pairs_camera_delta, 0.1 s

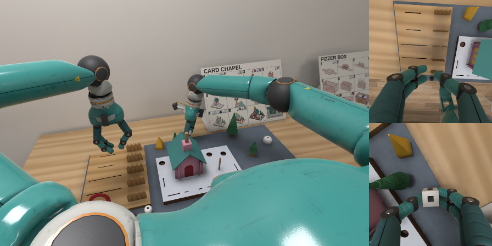R 14 43 885, -14 78 60, 24 -56 79, 25, tips 0 -21 145, 12 21 147, -12 21 146. L -209 68 619, 3 82 58, 97 -15 18, 13, tips 0 15 146, 12 -14 147, -12 -14 147. Base. Camera 1429, -3 -82 -58

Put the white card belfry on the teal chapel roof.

R: position x=-1 y=-34 z=-27 rotation rx=-0.3 ry=-2.7 rz=-2.0 grip=-15 thumb thumb_x=+0 thumb_y=+14 thumb_z=-5 index index_x=+0 index_y=-11 index_z=-3 middle middle_x=+0 middle_y=-11 middle_z=-4 | L: position x=+0 y=+0 z=+0 thumb thumb_x=+0 thumb_y=+0 thumb_z=+0 index index_x=+0 index_y=-1 index_z=+0 middle middle_x=+0 middle_y=+0 middle_z=+0
